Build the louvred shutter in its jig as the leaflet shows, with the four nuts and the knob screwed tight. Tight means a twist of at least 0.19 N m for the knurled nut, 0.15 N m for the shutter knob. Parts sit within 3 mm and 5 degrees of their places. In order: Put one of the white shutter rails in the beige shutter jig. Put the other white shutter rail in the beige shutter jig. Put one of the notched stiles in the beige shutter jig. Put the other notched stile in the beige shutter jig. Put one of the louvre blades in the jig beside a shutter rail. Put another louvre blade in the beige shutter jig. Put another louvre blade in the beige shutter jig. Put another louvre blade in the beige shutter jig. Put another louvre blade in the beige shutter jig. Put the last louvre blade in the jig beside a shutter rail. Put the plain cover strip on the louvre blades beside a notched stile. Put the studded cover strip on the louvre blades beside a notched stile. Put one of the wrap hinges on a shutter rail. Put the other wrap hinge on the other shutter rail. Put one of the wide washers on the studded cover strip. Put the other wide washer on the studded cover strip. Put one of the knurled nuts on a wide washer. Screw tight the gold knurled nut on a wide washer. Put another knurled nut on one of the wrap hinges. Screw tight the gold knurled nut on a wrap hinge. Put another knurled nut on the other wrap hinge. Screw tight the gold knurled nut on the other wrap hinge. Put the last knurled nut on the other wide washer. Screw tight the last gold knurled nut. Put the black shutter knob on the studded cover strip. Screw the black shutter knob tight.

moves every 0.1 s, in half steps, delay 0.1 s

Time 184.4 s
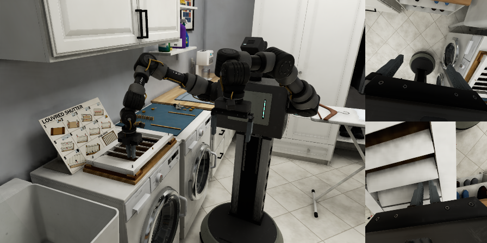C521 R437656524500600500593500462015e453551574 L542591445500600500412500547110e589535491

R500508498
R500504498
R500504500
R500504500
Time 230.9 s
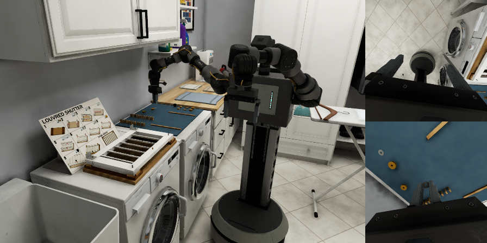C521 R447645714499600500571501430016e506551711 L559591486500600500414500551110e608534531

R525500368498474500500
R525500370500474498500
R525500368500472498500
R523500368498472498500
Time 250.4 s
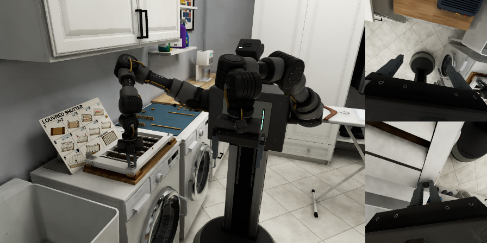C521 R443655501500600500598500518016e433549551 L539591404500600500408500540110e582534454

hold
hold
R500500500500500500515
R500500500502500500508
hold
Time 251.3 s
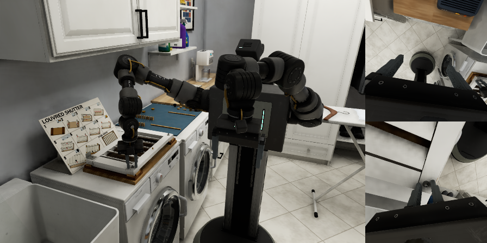C521 R443655501500600501598500518024e433550550 L539591404500600500408500540110e582534454

R501464492
R502462480
R505466456
R508472432
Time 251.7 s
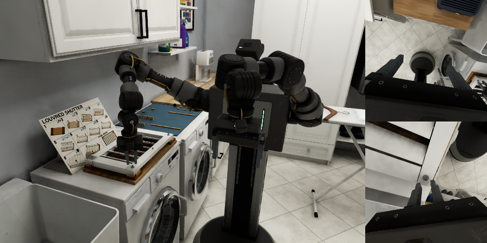C521 R443648498500600500598500518024e435546550 L539591404500600500408500540110e582534454

R508482412
R509490404500500500514
R508496410e521502424
R506498426e509518443
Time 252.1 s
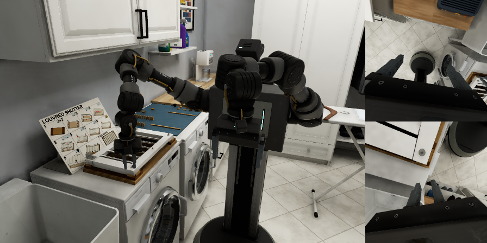C521 R445645481500600501598500518034e440542536 L539591404500600500408500540110e582534454

R505498458e499518470
R502500484
hold
hold
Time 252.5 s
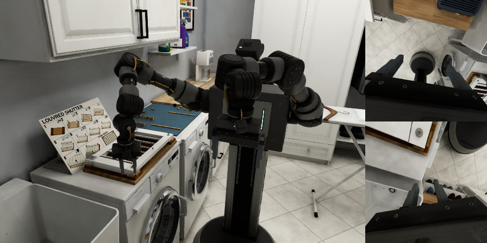C521 R445645473500600501598500518038e441544527 L539591404500600500408500540110e582534454

R500498500
hold
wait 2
B500500495
B500500482
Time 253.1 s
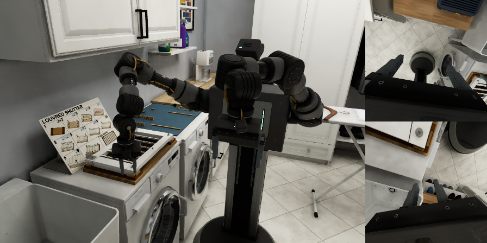C521 R445645473500600500598500518038e441544528 L539591404500600500408500540110e582534454

R500500502 L498500502e514486502 B500500463
Le518480502 B500500447
R495500507 B500500438
R497500506 L498498504 B500500437
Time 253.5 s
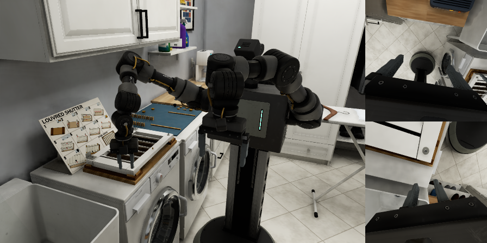C521 R439645486500600501600500509038e440544541 L526591408500600500412500548110e576532455

B500500446
B500500459
B500500477
R503498494 B496500488
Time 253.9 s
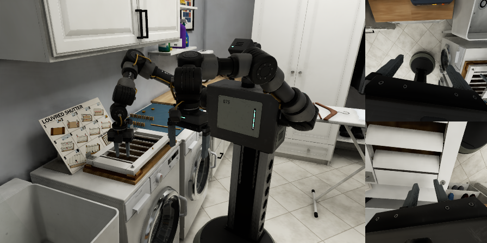C521 R430645511501600500600499493038e440545564 L504591420500600500421500561110e561532458

R503498494 L504500496e481520504 B486500483
R502498500 L504498500e500500500 B472501465
B459502448
R504496517 L504490521 B450503436
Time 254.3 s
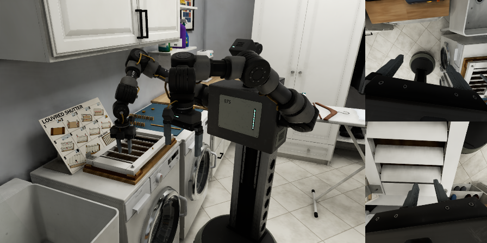C521 R432645522501600501599500487038e445545577 L500592427500600501425500566110e558533464

R508496515498500502500 B445503431
B445503431
B450503439
B460502450
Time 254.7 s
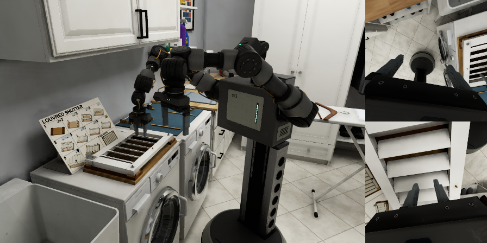C521 R446645571500600500595500468038e468544619 L494590465500600499439501579110e559532486

B472501466
R497502494 L497502494 B486501484
R495502491
R495502489 L497504488e485518508
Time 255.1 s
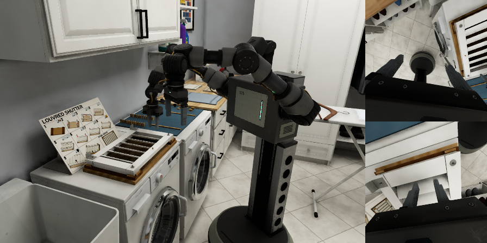C521 R457645595500600500591500458038e485545641 L494590484500600499448500585110e560532499

hold
hold
hold
hold
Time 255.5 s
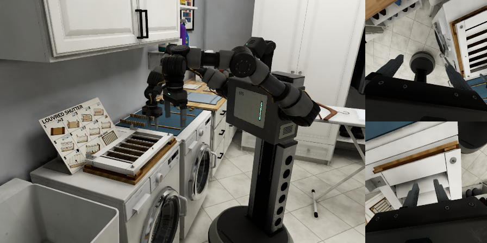C521 R456645593500600500591500458038e485544640 L494591482500600500447500585110e558534499

hold
hold
hold
L500500502
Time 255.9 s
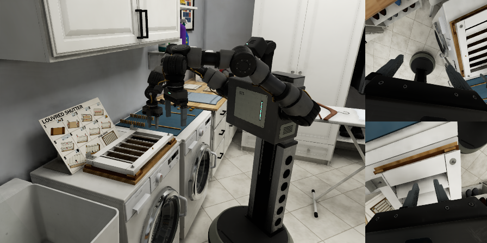C521 R457645593500600500591500458038e485544640 L494591482500600500447500585110e558534499

R503498510 L502498502
R509500529500496500500
R516500552500492500500
R522500575500488500500
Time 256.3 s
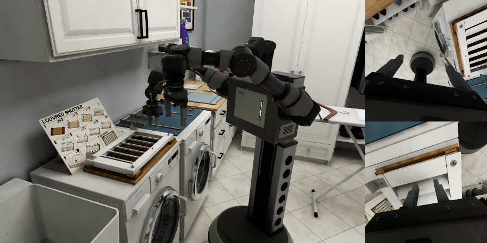C521 R457645596500600500591500459038e485544643 L494591483500600500447500585110e558534499

R525498594500488500500
R531500612500486500500
R536500623500482500500
R537500631502482500500
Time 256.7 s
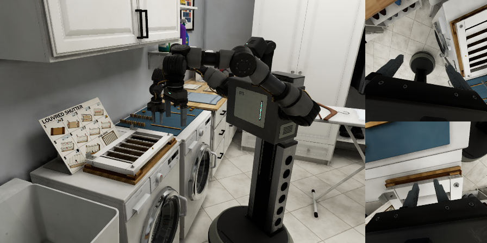C521 R462645614500600500594500467038e492546661 L494591483500600500447500585110e558534499

R537498629502482500500
R535500619502484500500
R534500607502484500500e569542586
R534500605502484498500e576498561
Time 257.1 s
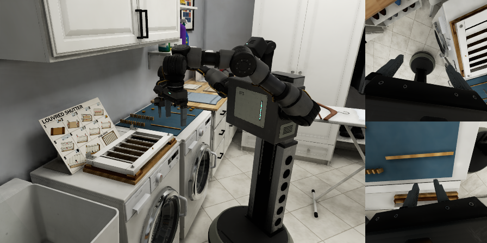C521 R470645639499600499598500479038e505555686 L494591483500600500447500585110e558534499

R538498605502484498500e582464542
R544496612502484500500e590456537
R551498619502484500500e597460535
R556500625502484500500
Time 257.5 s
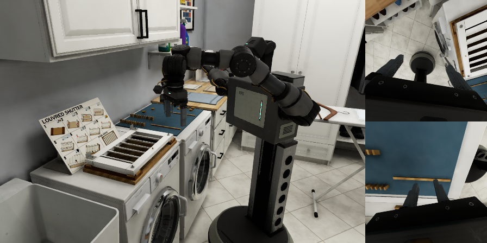C521 R477645661500600499600500491038e522552696 L494591483500600500447500585110e558534499

R558500627502482500500
R560500626502482500500
R560498622502482498500
R560498622502482498500
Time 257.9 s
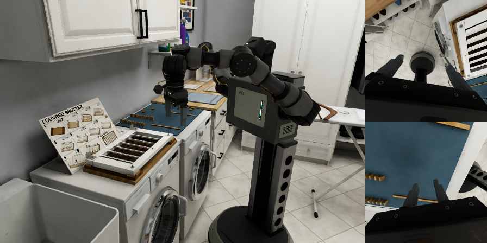C521 R489645686499600500600501503038e542546701 L494591483500600500447500585110e558534499

R560498624500482500500
R560500624500482500500
R560500624502482500500
R558504621502482500500
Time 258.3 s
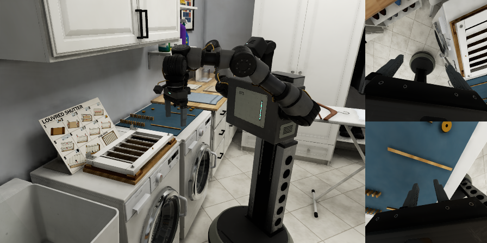C521 R501645711500600499599500516038e554543702 L494591483500600500447500585110e558534499

R555512613502482500500
R549526598502482500500e499514508
R538540575502486500500
R525548549500490500500
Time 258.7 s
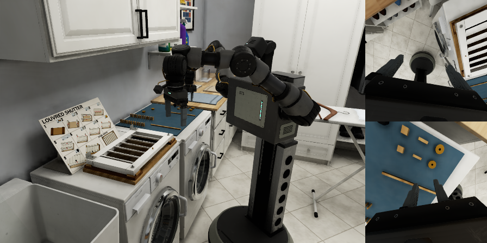C521 R513648734500600499596501529038e558544704 L494591483500600500447500585110e558534499

R511550523
R503538508
R500518500502500500500
hold
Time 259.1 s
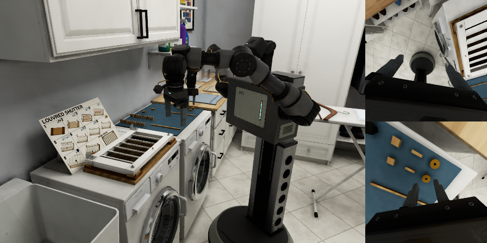C521 R516657741499600499594501533038e556550707 L494591483500600500447500585110e558534499

R500498498
hold
hold
hold
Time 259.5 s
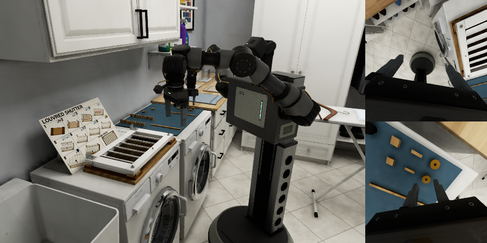C521 R516658741500600500594501533038e556550707 L494591483500600500447500585110e558534499

hold
R500500498
hold
hold
hold
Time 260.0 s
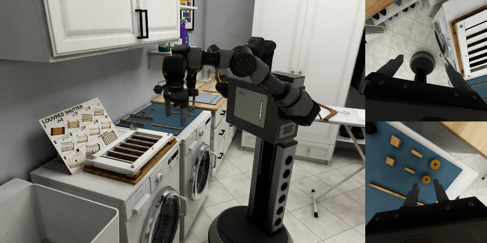C521 R516658741500600500594500533038e556550707 L494591483500600500447500585110e558534499

R500516500
R500530498
R500540498
R502538500 L500500500
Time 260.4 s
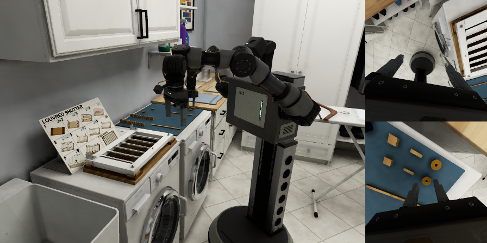C521 R516662741500600500594500533038e556552708 L494591483500600500447500585110e558534499

R502530500
R502520498
hold
R500502498
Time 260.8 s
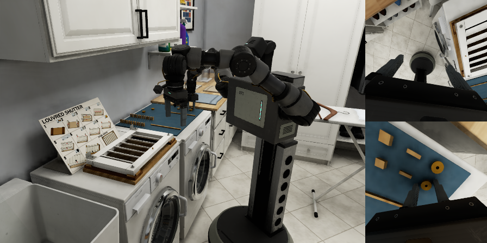C521 R516668741500600500594500533038e555556709 L494591483500600500447500585110e558534499

hold
R500500500500500500479
hold
hold
hold
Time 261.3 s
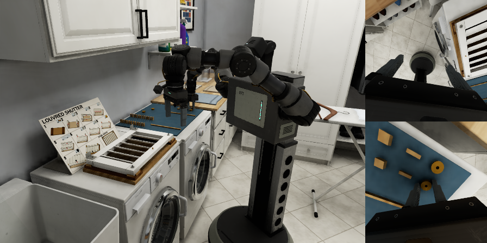C521 R516668741500600500594500533026e555557709 L494591483500600500447500585110e558534499

hold
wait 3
R500476500
R500452500
R502428498
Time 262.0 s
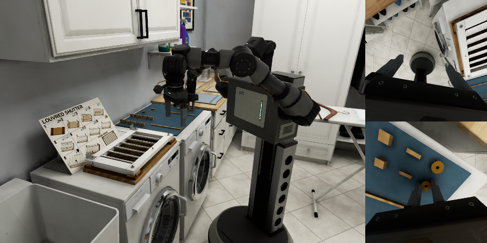C521 R516666741500600500594501533025e555556709 L494591483500600500447500585110e558534499

R499418494500496498500
R492420481500478500500
R484434464500458500500
R472454444500438500500
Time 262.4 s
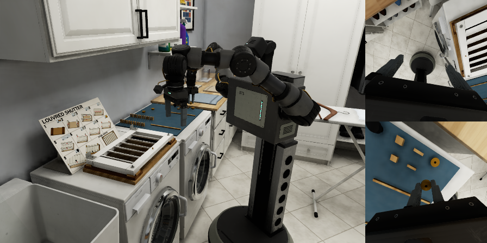C521 R516651739500600500592500538025e556545704 L494591483500600500447500585110e558534499

R464468429500426500500
R457482415498422500500
R453490404498422500500e474474477
R453496402500420500500
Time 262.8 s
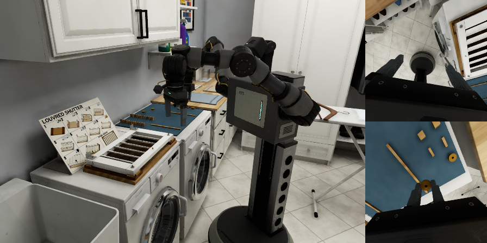C521 R509644726500600500564500577025e553536698 L494591483500600500447500585110e558534499

R454498406500420500500
R454500406498420500500
R454500406498422500500
R456500408498422500500
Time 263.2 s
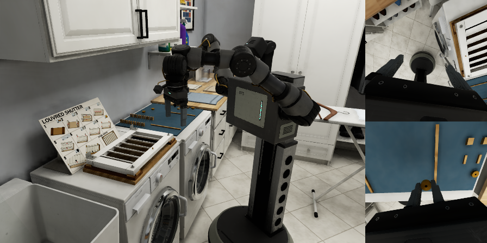C521 R499643706500600500512500599025e546532693 L494591483500600500447500585110e558534499

R456500408500422500500
R456500408500422500500
R454498406498420500500
R454498406498420500500
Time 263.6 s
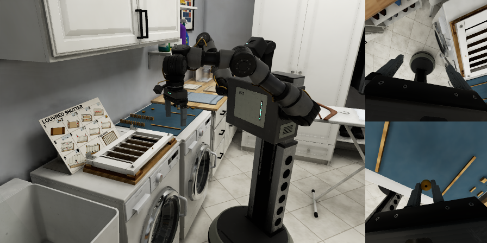C521 R490643688500600501458499591025e536530688 L494591483500600500447500585110e558534499

R456500408498422502500
R458500407498422502500
R461500405500420500500
R463498405500420500500e441494449
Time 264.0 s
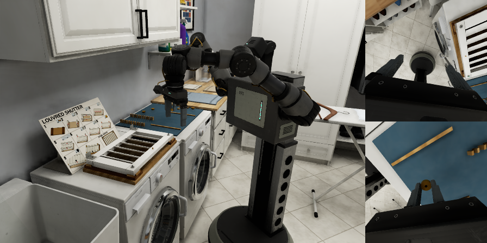C521 R480643669500600500416500554025e525530681 L494591483500600500447500585110e558534499

R465500405498422500500e445498449
R471498404498422500500e452510464
R475498403498420500500e454514464
R481498401498422502500e454516466
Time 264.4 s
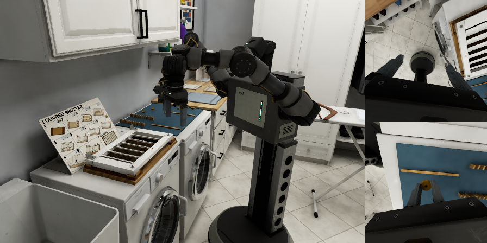C521 R473643649501600500400501500025e513530672 L494591482500600500447500585110e558534499

R485500400500420502500e453510454
R492500396500420500500e453514454
R496500393500420500500e453520454
R503498390498426500500e453522450
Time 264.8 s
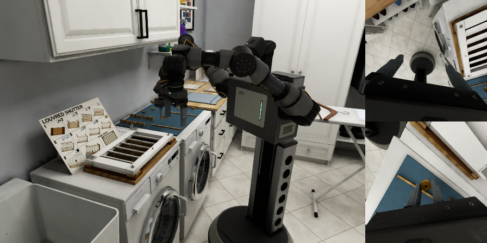C521 R470643629500600501416500446025e503532663 L494591483500600500447500585110e558534499

R511500387498430500500e452522444
R519504389498432500500e452528446
R522508400498434500500e458528447
R517510423500442500500e465528456
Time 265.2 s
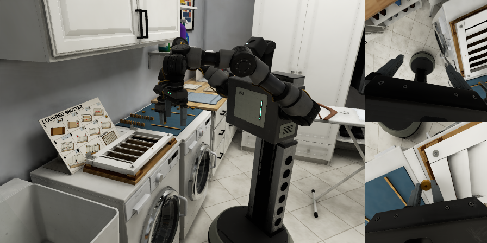C521 R471644606500600500454500411025e493537651 L494591483500600500447500585110e558534499

R512512447500452500500e474522465
R510514467498468500500
R506516479498480500500
R505512489
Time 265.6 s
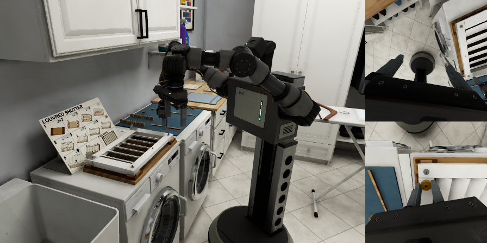C521 R474646594500600500487500401025e487541643 L494591483500600500447500585110e558534499

hold
hold
hold
hold
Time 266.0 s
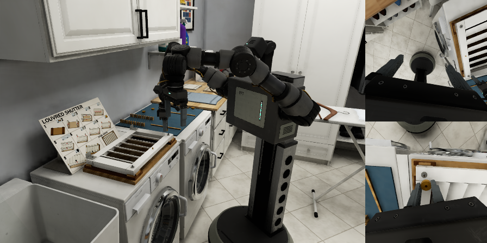C521 R475648592500600500491500400025e487542641 L494591483500600500447500585110e558534499

hold
R510502499
R522506499
R524510499
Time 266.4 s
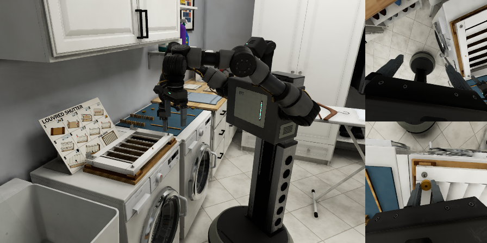C521 R475648592500600500491500400025e487542642 L494591483500600500447500585110e558534499

R516512500
R508512501
R502512500
R500510500
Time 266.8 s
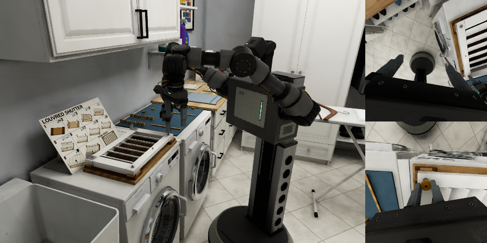C521 R479650592500600500491500400025e486543641 L494591483500600500447500585110e558534499

R500508500
R502508500
R502508500
hold
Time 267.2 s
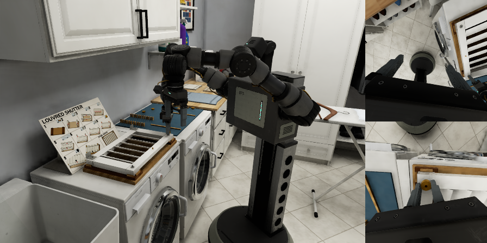C521 R479652592500600500491500400025e485544640 L494591483500600500447500585110e558534499

R500502500
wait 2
R500502500500548500500
R500502500500598500500
R500502500500622500500e496508504
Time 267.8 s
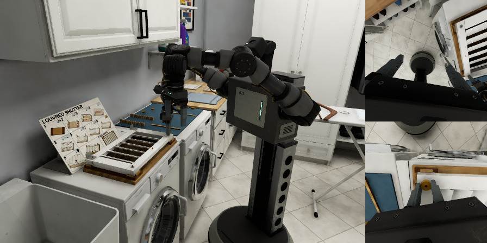C521 R479653592500600500480500402025e485544640 L494591483500600500447500585110e558534499

R500502500500626500500
R500502500500626500500
R500502500500626500500
R500502500500626500500e497510506
